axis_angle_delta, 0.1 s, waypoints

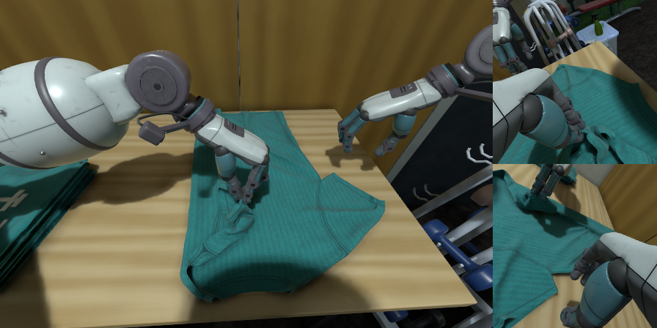R 630 -316 116, 5 0 -100, 35 94 1, 50, tips 21 23 153, 30 93 155, 6 93 154. L 521 -12 94, -14 -1 -99, -3 100 0, 0, tips 20 -48 154, 31 -63 155, 6 -63 154. Base. Head -3 44. Camera 261 -4 430, 72 -4 -70, -5 -100 0

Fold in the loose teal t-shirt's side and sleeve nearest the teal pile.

right position: 0.0 0.1 0.0; gripper: 5.0; thumb: 0.0 0.0 0.0; index: 0.0 0.0 0.0; middle: 0.0 0.0 0.0
left position: 0.0 0.0 0.3; gripper: 0.0; thumb: 0.4 -2.2 -0.8; index: -0.2 1.4 -0.5; middle: 0.0 0.4 -0.2
base: 0.0 0.0 0.0
